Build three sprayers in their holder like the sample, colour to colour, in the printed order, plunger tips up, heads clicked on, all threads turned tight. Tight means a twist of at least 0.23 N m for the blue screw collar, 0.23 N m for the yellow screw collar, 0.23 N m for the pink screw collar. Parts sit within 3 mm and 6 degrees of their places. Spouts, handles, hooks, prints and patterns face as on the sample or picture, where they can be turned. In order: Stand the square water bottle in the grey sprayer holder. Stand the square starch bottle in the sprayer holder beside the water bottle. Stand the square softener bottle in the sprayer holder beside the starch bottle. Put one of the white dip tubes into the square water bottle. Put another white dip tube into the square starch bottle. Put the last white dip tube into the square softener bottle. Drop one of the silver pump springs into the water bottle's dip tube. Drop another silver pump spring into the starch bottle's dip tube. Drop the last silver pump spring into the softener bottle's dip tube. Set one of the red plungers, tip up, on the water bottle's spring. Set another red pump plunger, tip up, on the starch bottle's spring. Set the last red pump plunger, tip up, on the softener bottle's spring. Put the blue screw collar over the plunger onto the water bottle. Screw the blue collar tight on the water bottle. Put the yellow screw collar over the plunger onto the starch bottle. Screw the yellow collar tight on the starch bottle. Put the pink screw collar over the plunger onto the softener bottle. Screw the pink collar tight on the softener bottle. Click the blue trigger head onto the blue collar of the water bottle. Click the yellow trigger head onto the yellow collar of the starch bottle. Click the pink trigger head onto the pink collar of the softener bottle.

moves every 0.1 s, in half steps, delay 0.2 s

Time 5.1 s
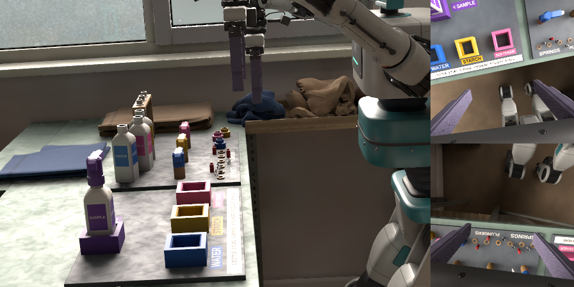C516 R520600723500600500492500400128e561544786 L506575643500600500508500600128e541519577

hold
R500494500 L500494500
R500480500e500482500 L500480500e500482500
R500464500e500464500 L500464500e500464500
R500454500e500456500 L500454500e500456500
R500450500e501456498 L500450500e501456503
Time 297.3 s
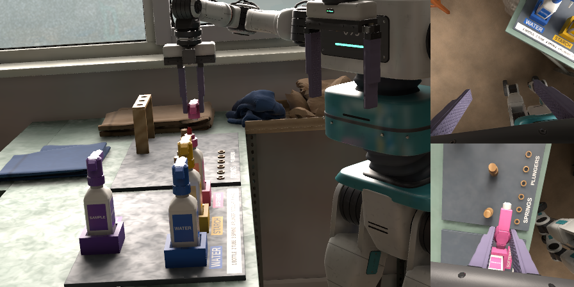C516 R477601693500600500600500497030e512549755 L549568557500600500444500583128e615510523

R514476397500502500500e424478421
R516476399e433472416
R515478406
R512484428
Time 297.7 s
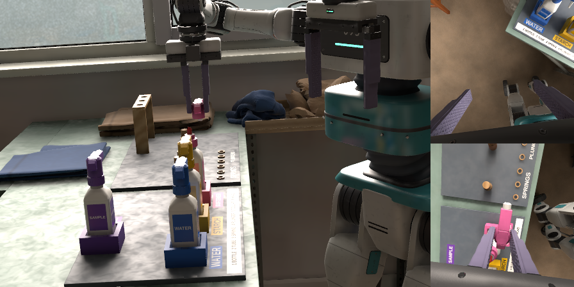C516 R481595668500600501600500496030e493545739 L549568557500600500444500583128e615510523

R506488453
R503494480
hold
R500500500498500499500
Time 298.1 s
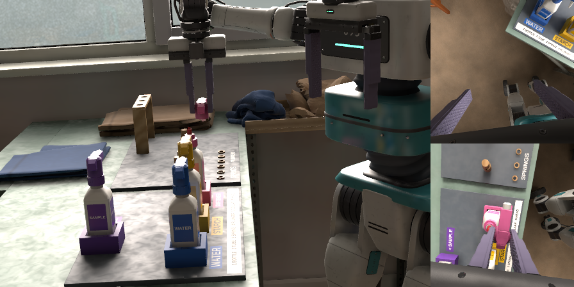C516 R483591651500600501600500496030e484541724 L549568557500600500444500583128e615510523

hold
R496502501
R481504499
R465508498
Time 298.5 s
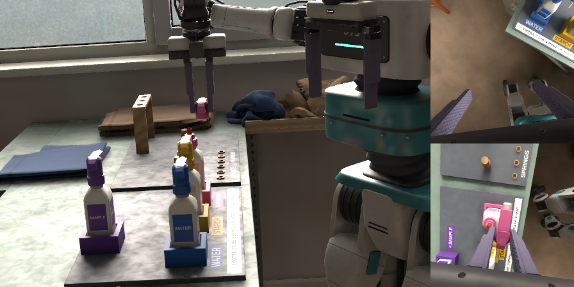C516 R483591651500600500600500496030e484541724 L549568557500600500444500583128e615510523

R463522497
R471534498
R483534500
R494528500
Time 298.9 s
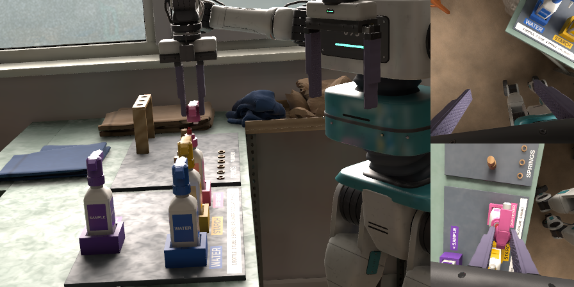C516 R477593650501600500600499496030e484542723 L549568557500600500444500583128e615510523

R500516500
hold
hold
hold
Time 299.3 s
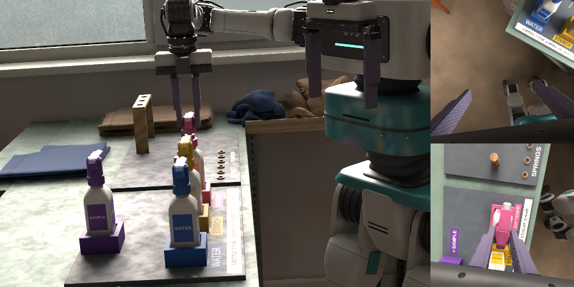C516 R475599650500600500600500496030e484545724 L549568557500600500444500583128e615510523

R498502499
R498504499
R500510500
R500516500
R500514500
